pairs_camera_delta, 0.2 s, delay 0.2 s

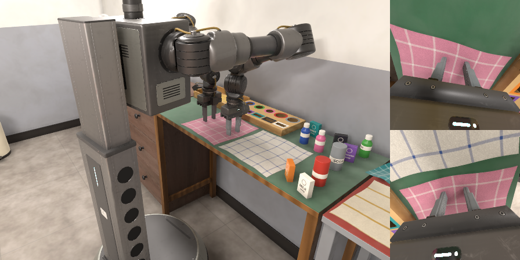R 164 3 1188, 1 90 44, -81 27 -52, 40. L 69 -59 1314, 2 90 44, 81 -28 52, 40. Base. Camera 547, -2 -90 -44

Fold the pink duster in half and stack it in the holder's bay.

R: position x=+0 y=+0 z=+0 | L: position x=-1 y=-1 z=+2 rotation rx=+0.0 ry=+0.1 rz=-0.1 | base forward=+0 left=+0 turn_left=+0.0
